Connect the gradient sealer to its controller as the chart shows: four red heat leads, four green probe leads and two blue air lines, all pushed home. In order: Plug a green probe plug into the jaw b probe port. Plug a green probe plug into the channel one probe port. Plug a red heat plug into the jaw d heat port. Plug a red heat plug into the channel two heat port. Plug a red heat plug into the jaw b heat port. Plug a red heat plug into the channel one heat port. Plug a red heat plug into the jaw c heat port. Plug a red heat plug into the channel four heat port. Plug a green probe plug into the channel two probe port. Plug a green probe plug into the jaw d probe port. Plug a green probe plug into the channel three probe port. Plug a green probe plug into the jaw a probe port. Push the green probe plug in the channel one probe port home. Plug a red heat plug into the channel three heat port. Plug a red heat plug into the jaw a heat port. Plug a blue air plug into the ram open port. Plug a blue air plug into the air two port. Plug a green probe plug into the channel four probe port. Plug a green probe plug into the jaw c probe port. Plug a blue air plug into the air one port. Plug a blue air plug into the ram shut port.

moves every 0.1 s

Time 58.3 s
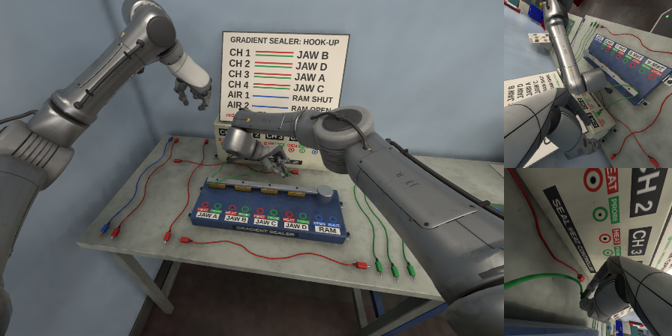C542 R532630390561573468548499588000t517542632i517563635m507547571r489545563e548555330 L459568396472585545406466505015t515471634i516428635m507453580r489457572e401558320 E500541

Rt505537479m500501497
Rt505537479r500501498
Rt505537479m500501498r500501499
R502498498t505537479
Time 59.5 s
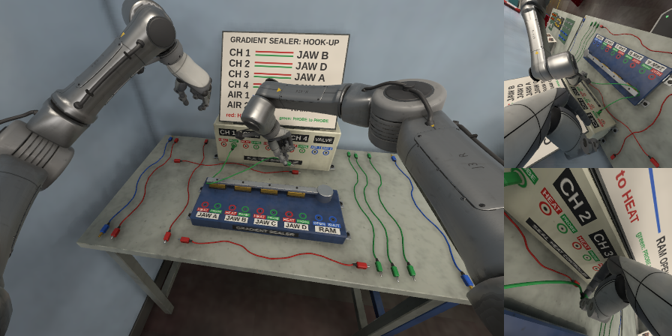C542 R533619391536589471536516592000t517542633i517563635m507548567r489546560e570543331 L458568396472585545406466505015t515471634i516428635m507453580r489457572e401558320 E500541

R504494500499495518500t504537479
R503495499499495519500t504537479
R504496499499495518500t504537480
R504497499500496518500t504537480
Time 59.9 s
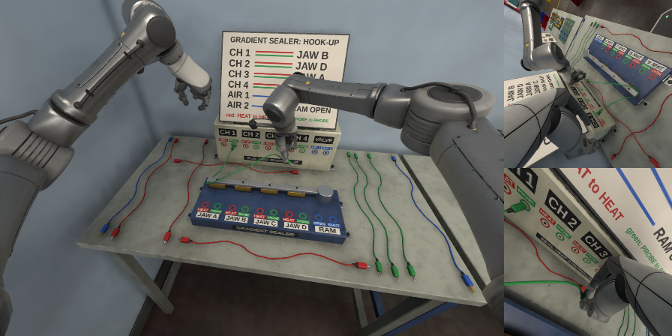C542 R533617392517594471525524594000t517542632i517563635m507548567r489546560e585544328 L458568396472585545406466505015t515471634i516428635m507453580r489457572e401558320 E500541

R503498498499496519500t504537479
R502498498499495519500t504537479i510456471
R502498498499495518500t504537479
R502499498499496518500t504537480
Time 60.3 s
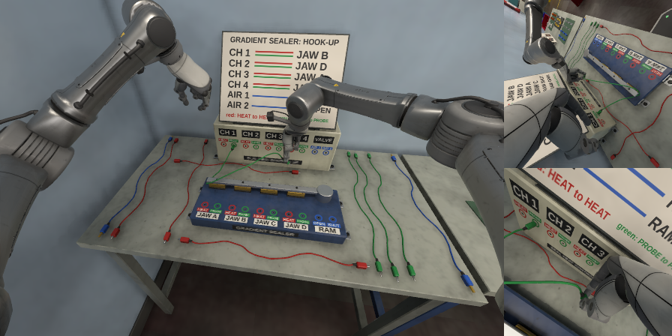C542 R533616391491595470509531595000t517542632i517563635m507548567r489546560e598548324 L458568396472585545406466505015t515471634i516428635m507453580r489457572e401558320 E500541

R501499496500496519500t504537480
R499498493502497519500t504537480
R495497488504499518500t504537480
R491496483506501518500t504537480
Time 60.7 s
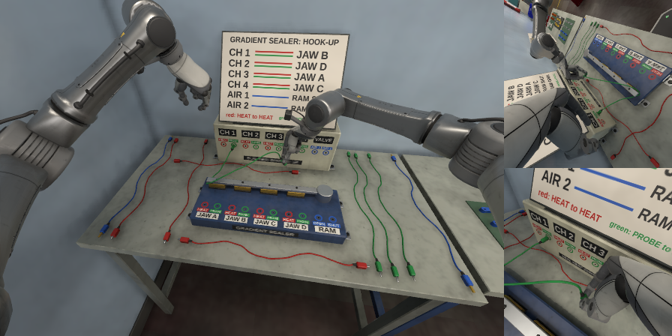C542 R530615388467591474498527596000t517542633i517563635m507548567r489546560e610556317 L458568396472585545406466505015t515471634i516428635m507453580r489457572e401558320 E500541

R487494478506502518500t504537480
R485494475506503518500t504537480
R482495473506502517500t504537480
R479495470506502517500t504537480
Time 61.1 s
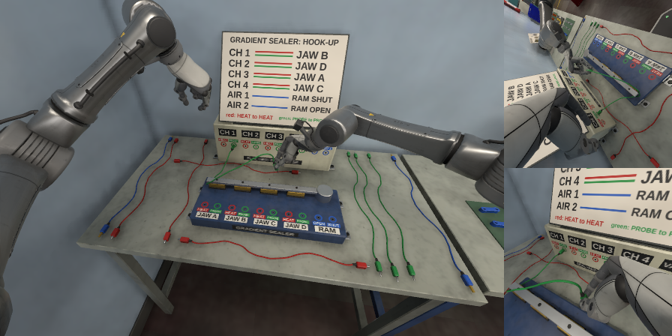C542 R523613379447583483496518598000t517542632i517563635m507548567r489546560e621562310 L458568396472585545406466505015t515471634i516428635m507453580r489457572e401558320 E500541

R476495466506502518500t504537480
R473497462507502518500t504537480e512525484
R471501459506502517500t504536480e508531485
R469504458505501516500t504536480e501538487
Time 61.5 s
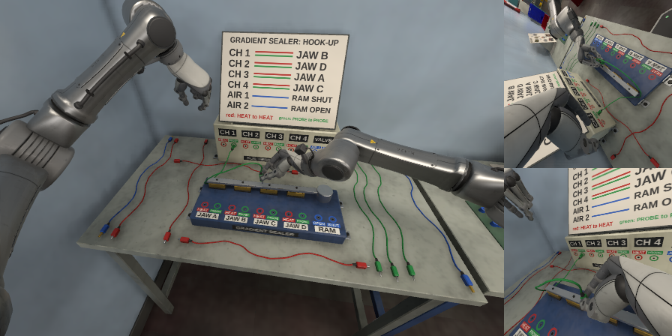C542 R511611364427568492496507600000t517542632i517563635m507548567r489546560e626571303 L458568396472585545406466505015t515471634i516428635m507453580r489457572e401558320 E500541

R471511461505501513500t504536480
R475519466504501510500t504536480
R482524476502500507500t503536480
R490525487501500504500t503536480
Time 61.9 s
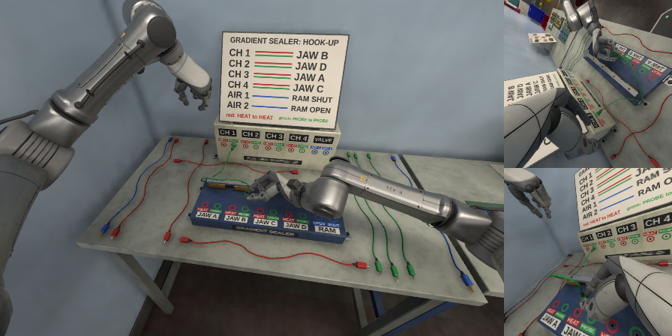C542 R501618351417556497496501600000t517542632i517563635m507548567r489546560e625590296 L458568396472585545406466505015t515471634i516428635m507453580r489457572e401558320 E500541

R496517494t503536480
Rt503536480i510455471
Rt503536481
Rt503536480
Rt503536480
Rt503536480
Rt503536480
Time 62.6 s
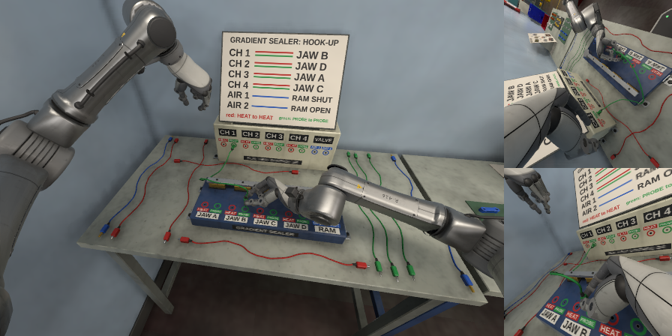C542 R500622350416555497496500600000t517542632i517563635m507548567r489546560e624594294 L458568396472585545406466505015t515471634i516428635m507453580r489457572e401558320 E500541

R499499499t503536480i510455470 L499499498
Rt503536480
R499499499t503536480
Rt503536480
Rt503536480
R499501498503500500500t503536480
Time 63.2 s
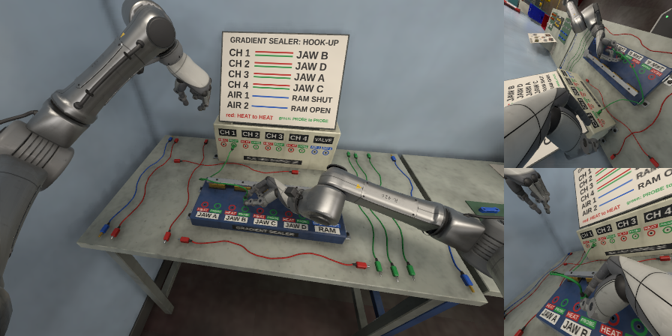C542 R499622350416555497496500600000t517542632i517563635m507548567r489546560e623595294 L458568396472585545406466505015t515471634i516428635m507453580r489457572e401558320 E500541

R498505497508500499500t503536481
R497506497510500499500t503536481
R498506498t503536481
R499506498t503536481
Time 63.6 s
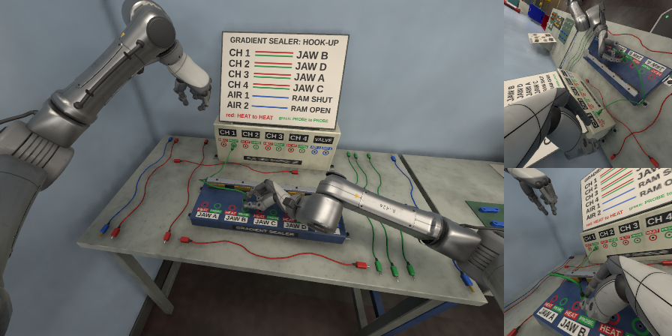C542 R499625349417556502496490599000t517542633i517563635m507548567r489546560e622600291 L458568396472585545406466505015t515471634i516428635m507453580r489457572e401558320 E500541

R499505499t503536481
R499504499t503536481
Rt503536481
Rt503536481
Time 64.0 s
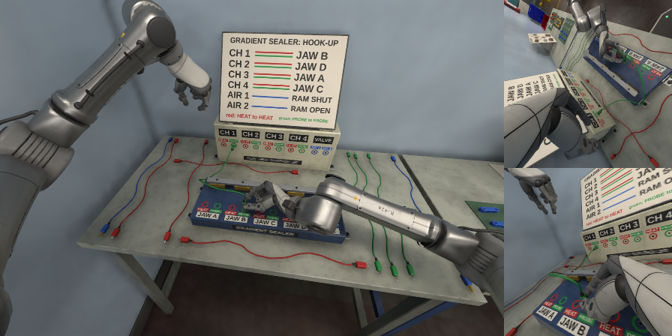C542 R498626350417555503496490599000t517542633i518563635m507548567r489546560e622601291 L458568396472584546406466505015t515471634i516428635m507453580r489457572e401558321 E500541

Rt503536481
Rt503536481
R500501499t503536481
R500498499t503536481
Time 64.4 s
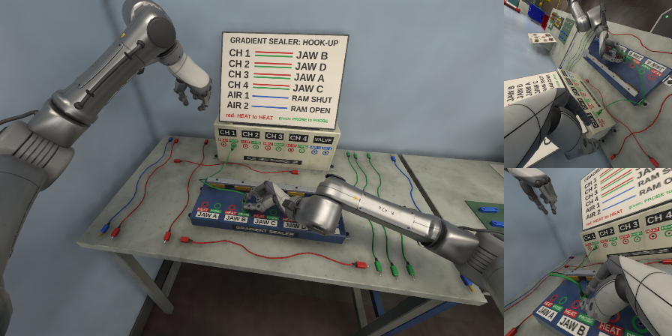C542 R498626350417555503496490599000t517542633i518563635m507548567r489546560e622601291 L458568396472585545406466505015t515471634i516428635m507453580r489457572e401558321 E500541

R500494499t503536481
R501489499t503536481
R501488498t503536481
Rt503536481
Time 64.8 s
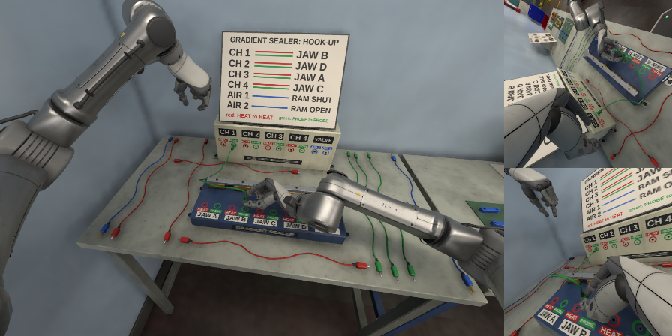C542 R499623349417556503496490599000t517542633i517563635m507548567r489546560e623599291 L458568396472585545406466505015t515471634i516428635m507453580r489457572e401558320 E500541

Rt502536481
Rt502536481
Rt502536481
R500501499498500500500t502536481
R500504500493500500500t502536481
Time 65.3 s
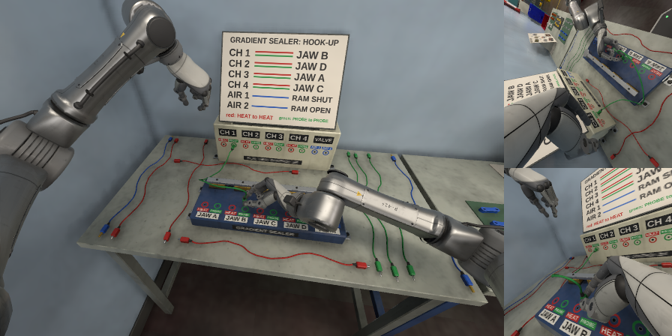C542 R499622349417556502496490599000t517542633i517563635m507548567r489546560e623599292 L458568396472585545406466505015t515471634i516428635m507453580r489457572e401558320 E500541

R501506500492500500500t502536481
R500506500t502536481
R500505499499500499500t502536481
R499505499t502536481
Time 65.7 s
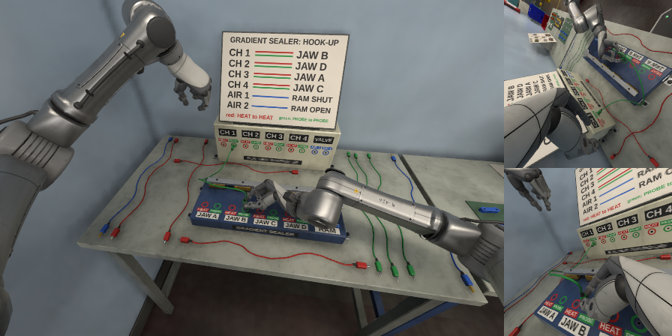C542 R499625349417556498496499600000t517542633i517563635m507548567r489546560e623597293 L458568396472585545406466505015t515471634i516428635m507453580r489457572e401558320 E500541

R499504499t502536481
Rt502535481
Rt502535481i510455469
Rt502535481
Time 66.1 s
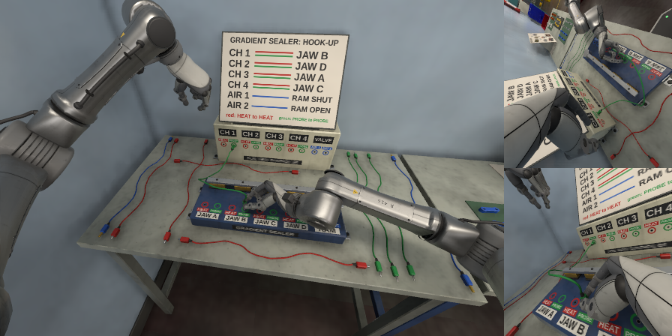C542 R499627350417556498496499600000t517542633i517562635m507548567r489546560e622597293 L458568396472585545406466505015t515471634i516428635m507453580r489457572e401558320 E500541

Rt502535481
R499501498t502535482i510455470
R499503498t502535482
R499505499t502535482
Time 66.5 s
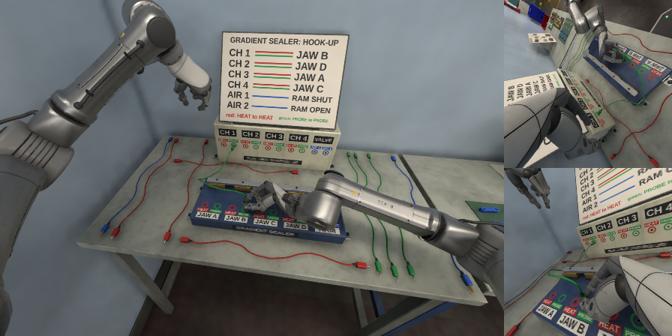C542 R499627349417556498496498600000t517542633i517563635m507548567r489546560e622598293 L458568396472585545406466505015t515471634i516428635m507453580r489457572e401558320 E500541

R499506499t502535482
R499506499t502535482
R499507499t502535482
R499508498499501500500t502535482
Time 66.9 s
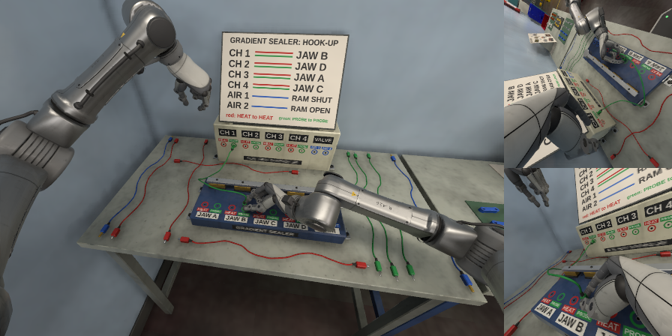C542 R499628350417556498496498600000t517542633i517563635m507548567r489546560e622599293 L458568396472584546406466505015t515471634i516428635m507453580r489457572e401558321 E500541

R499510498499504500500t502535482
R498508498t502535482i510454469
R499507499500499499500t505538478i509457474
R498507500500497499500t505538478
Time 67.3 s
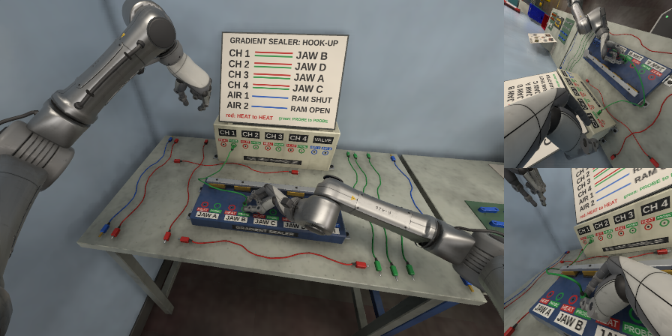C542 R499630350417556500498498600000t517543632i518564635m507548567r489546560e621601292 L458568396472584546406466505015t515471634i516428635m507453580r489457572e401558321 E500541

Rt505538478
R499506499499499499500t505537478
Rt505537478i509456473
Rt505537479
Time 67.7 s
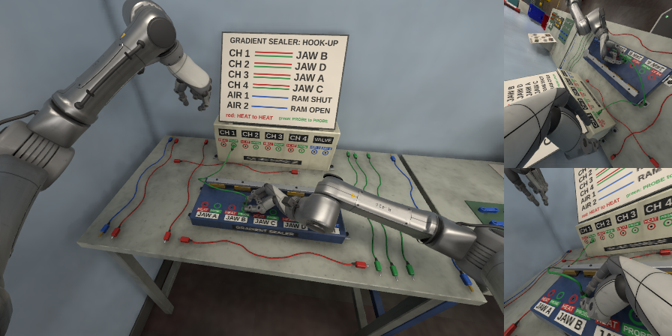C542 R499630350417556498496499600000t518543632i517564635m507548567r489546560e622599293 L458568397472584546406466505015t515471634i516428635m507453580r489457572e401558321 E500541

R499505500t505537479 L499499499
R499501500t505537479
R500498499t505537478
R500497499t505537478
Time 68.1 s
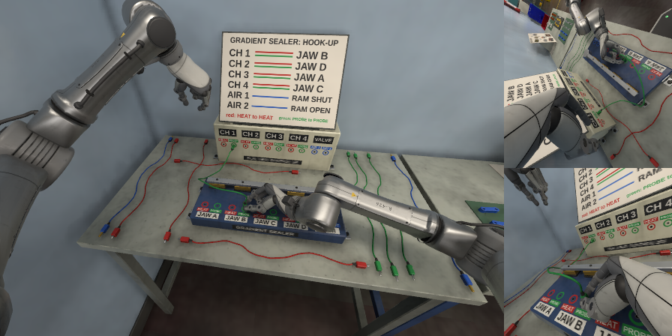C542 R499629349417556498496499600000t518543632i517564635m507548567r489546560e622599293 L458568396472585545406466505015t515471634i516428635m507453580r489457572e401558321 E500541

Rt505537478
R500497499t505537478
Rt505537478
Rt505537478
Rt505537478
R500499499t502522490i504473488
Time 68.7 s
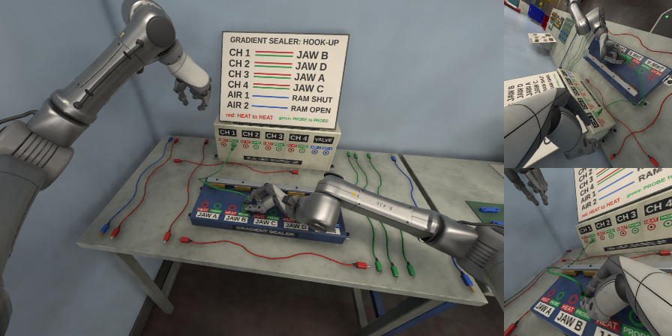C542 R499629349417556497496499600000t517543632i517564635m507548567r489546560e622598293 L458568396472585545406466505015t515471634i516428635m507453580r489457572e401558320 E500541

R500501499t500502499i500497499
R500501499t500499500i499501500
R499501499
Ri499500500
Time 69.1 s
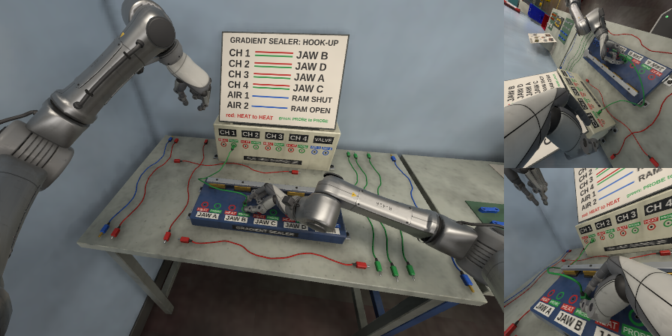C542 R499629349417556497496499600000t517541632i517566636m507548567r489546560e622599293 L458568396472584546406466505015t515471634i516428635m507453580r489457572e401558320 E500541

R500501499t500499500i500500499
Rt499496499i499504499
Rt498489501i499508500m500499505r500498505
R501497499m500499504
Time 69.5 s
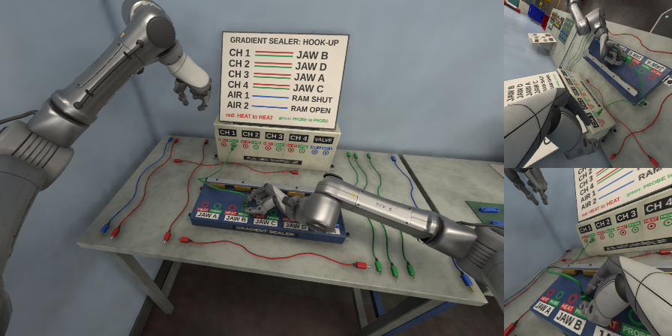C542 R499630349417556497496499600007t516536632i516570635m507548568r489546561e622599293 L458568396472585545406466505015t515471634i516428635m507453580r489457572e401558320 E500541

R503492498t499493502i500503500m500499508r500499506
R504486497501500500500i500499500m500500504r500499506
R506480495502499500500r500499506 L500498499
R507474492502497499500m499500502 L500497500
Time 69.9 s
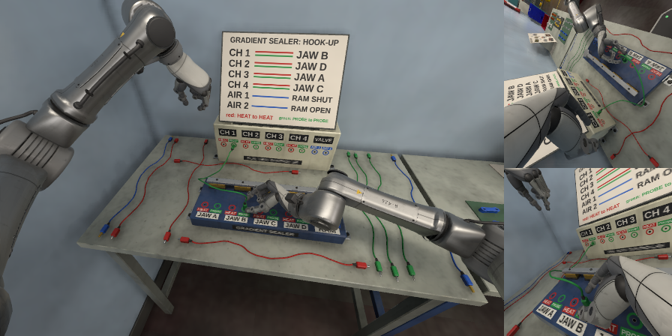C542 R501624349417556498496498600015t515529634i516573635m507547575r489544569e625596292 L458568396472585545406466505015t515471634i516428635m507453580r489457572e401558320 E500541

R507467487504495499500 L500496501499501500500
R506463483506493498500m500500502 L500495502
R505462479508491498500m500500502 L501494503499501501500
R503464477509490497500m500500502 L501494504498501501500
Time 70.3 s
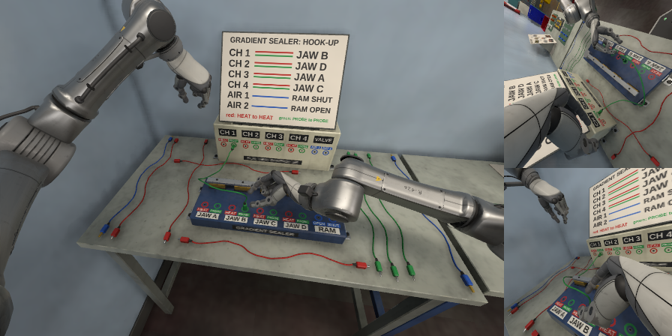C542 R504609342419559495486489598014t515529634i516573636m507547577r489544571e631584293 L458566398472585544406466507015t515471634i516428635m507453580r489457572e403556321 E500541

R501468477509489497500m500500502 L500495504498500500500
R498472479510489497500m500500502e509465505 L500496504498500500500
R497475481510489497500m500501502e507466505 L500497504498501500500
R497478482510488497500 L500498504498501500500
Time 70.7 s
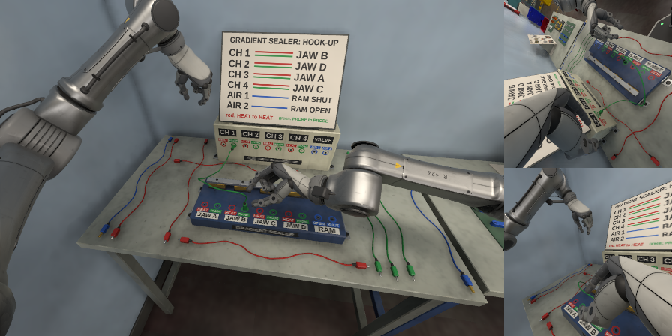C542 R504597333423564492471476593014t515529634i516573636m507547579r489544571e634570295 L459565400472587541406466509015t515471634i516428635m507453580r489457572e406553323 E500541

R497482483510488497500 L501498503498501500500
R497484484510489498500 L501498503
R496485485510489498500 L501499503499500501500
R495487487510488497500 L500500503498500501500
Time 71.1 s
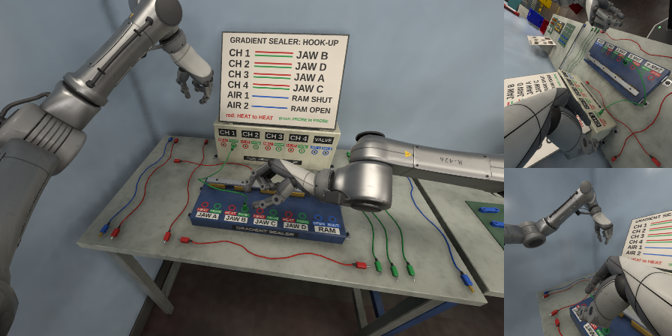C542 R503590326428568490455464581015t515529634i516573636m507547580r489544571e635558296 L459565402472588539407466511015t515471634i516428635m507453580r489457572e408552324 E500541

R495489488509488497500 L500500503498501500500
R495491489509489497500 L501500503498501500500
R494492489510489497500 L501501503498501500500
R494493490510489497500 L501501503498501501500
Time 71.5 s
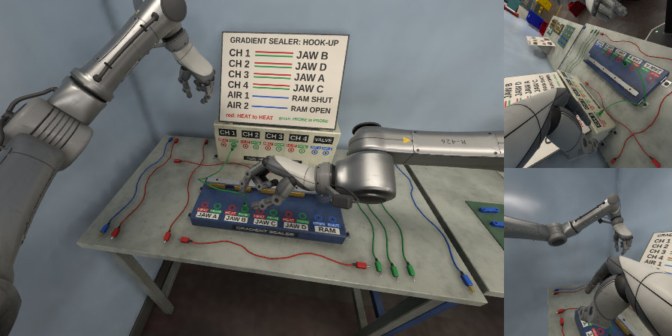C542 R501587322433573489440455566015t515529634i516573636m507547580r489544571e633544298 L460565404473589537407466513015t515471634i516428635m507453580r489457572e412550325 E500541

R494494491510489497500 L501502503498501501500
R494496492510489497500 L501502502498501500500
R493497493511488496500 L501503502498501500500
R494498494510489496500 L500503502
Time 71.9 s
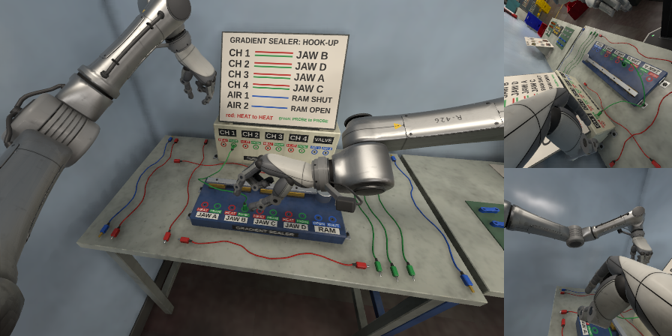C542 R500585320437577490430449550015t515529634i516573636m507547580r489544571e625524302 L460567405472590534407466516015t515471634i516428635m507453580r489457572e415549327 E500541

L500501501499500500500
R499500497
L501499498
hold
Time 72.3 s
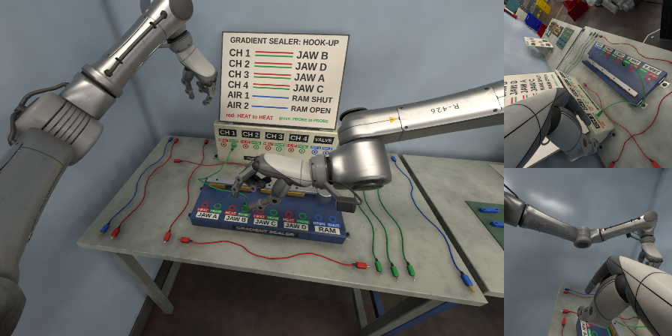C542 R499585319440579491425448541015t515529634i516573636m507547580r489544571e623519302 L460567406472590533407466516015t515471634i516428635m507453580r489457572e416548327 E500541

hold
hold
R498500498
R498500498 L499499499
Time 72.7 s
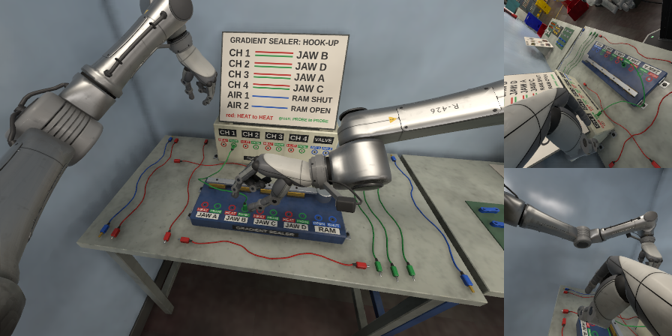C542 R499585319440579491425448542015t515529634i516573636m507547580r489544571e623519303 L460568406472590533407466516015t515471634i516428635m507453580r489457572e416548327 E500541

hold
hold
hold
B502502501
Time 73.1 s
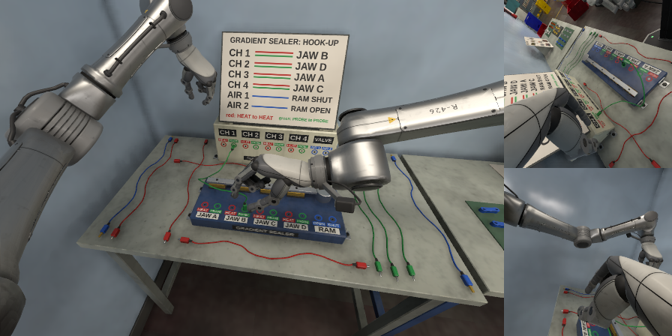C542 R499585319440579491425448542015t515529634i516573636m507547580r489544571e623520303 L460567406472590533407466516015t515471634i516428635m507453580r489457572e416548327 E500541

B510509502
B522519504
B531528506
B536532507
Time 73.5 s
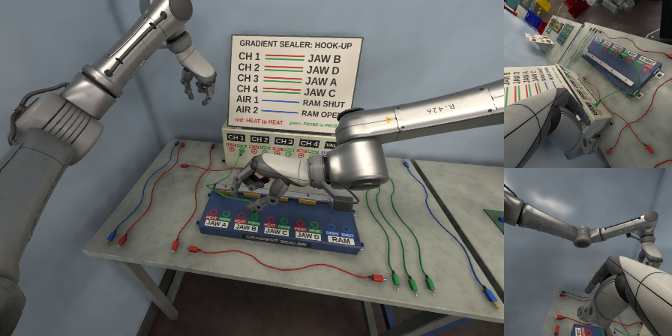C542 R498585320440579491425448542015t515529634i516573636m507547580r489544571e623520302 L459568407472590533408466516015t515471634i516428635m507453580r489457572e417548326 E500541

B537532507
B532528506
B523520504
B511509502
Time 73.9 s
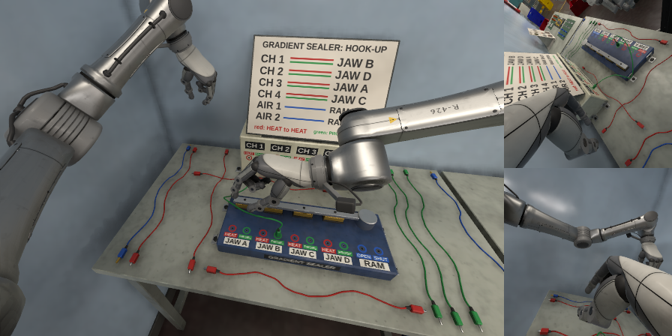C542 R499585318440580490425449542015t515529634i516573636m507547580r489544571e624519301 L461568405473591532407466516015t515471634i516428635m507453580r489457572e417548325 E500541

R504498494
hold
hold
hold
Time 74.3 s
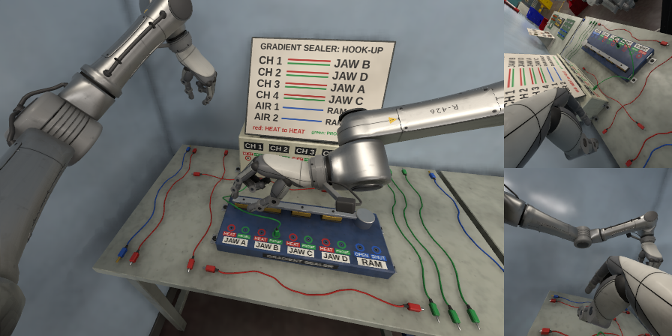C542 R498585319440579491425448541015t515529634i516573636m507547580r489544571e622520303 L460567406472590533407466516015t515471634i516428635m507453580r489457572e415548327 E500541

hold
hold
hold
hold
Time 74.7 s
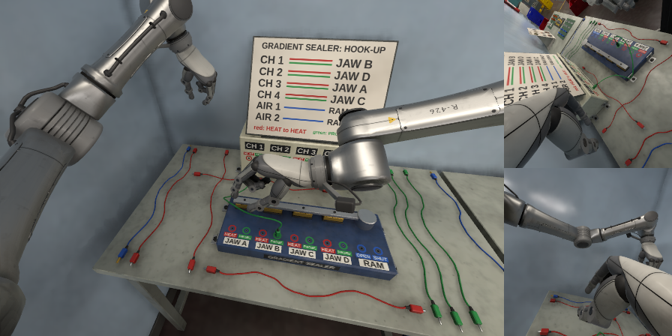C542 R499585318440579491425448542015t515529634i516573636m507547580r489544571e623520303 L460567406472590533407466516015t515471634i516428635m507453580r489457572e416548327 E500541

hold
R494500497498496496500 L500504502503500497500
R488502495495492493500 L501509505506501494500
R482504495494491490500 L499515507507501492500
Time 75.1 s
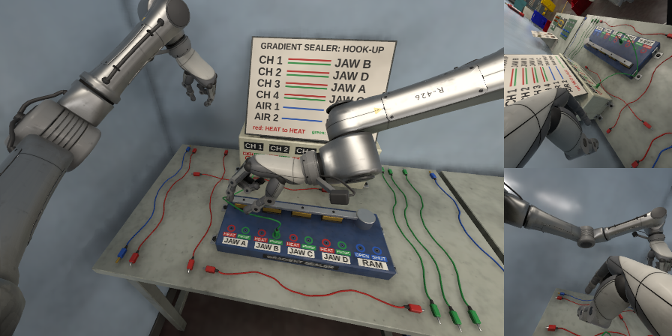C542 R496586317444581484421453539015t515529634i516573636m507547580r489544571e613509305 L461569408476590537406469515015t515471634i516428635m507453580r489457572e413551326 E500541

R479507495494490488500 L501519509508501491500
R478511495494489488500 L505523512508501490500
R477515496494489488500 L507528514508501490500
R474520498494489489500 L508534516508501491500
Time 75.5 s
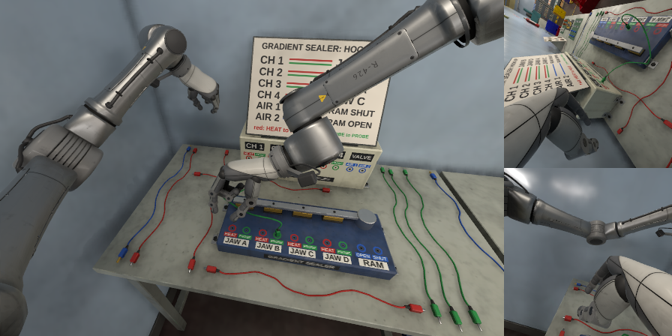C542 R487592315465587466407473527015t515529634i516573636m507547580r489544571e583491310 L464582415491587548403482514015t515471634i516428635m507453580r489457572e411562324 E500541

R471524498494489489500 L509538518509501491500
R470528498495491490500 L509541519508501492500
R471529499496492491500 L509542518507501493500
R473531500496493493500 L511543517507501494500
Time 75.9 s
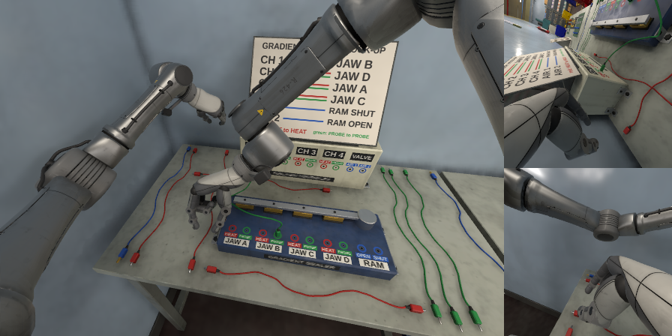C542 R475605315484588455402489514015t515529634i516573636m507547580r489544571e553492314 L468600424501582557401492514015t515471634i516428635m507453580r489457572e414575322 E500541

R475533500496493494500 L510544516506500494500
R477535500497495495500 L509544515505500495500
R478535501498496496500 L509544514505501496500
R482535501499497497500 L508542511504500497500
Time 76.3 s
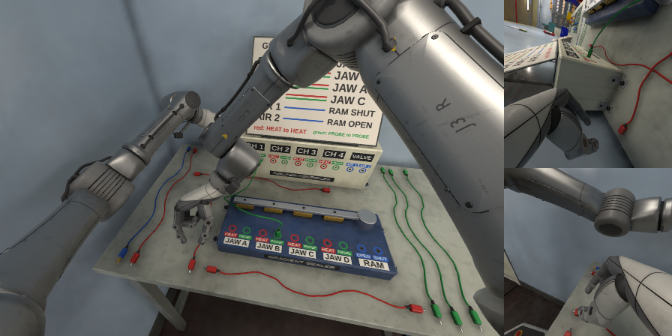C542 R465620315495586449400498506015t515529634i516573636m507547580r489544571e534505317 L472619431508578562401499514015t515471634i516428635m507453580r489457572e421583322 E500541

R487533500499498498500 L507538508503500498500
R492529499500499499500 L505532504
R496524499 L503526501501500500500
R499514499501500500500 L502514499
